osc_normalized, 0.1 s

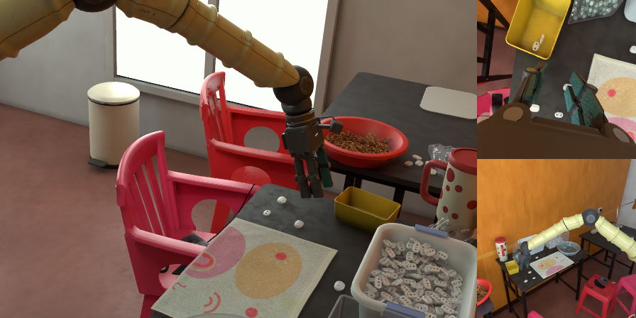R 976 -348 88, 23 -27 -93, -77 -64 0, 45. Camera 319 -1402 764, 36 82 -45, 93 -37 7

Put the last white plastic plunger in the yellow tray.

[-0.108, 0.046, -0.033, -0.010, -0.003, 0.018, 0.20]
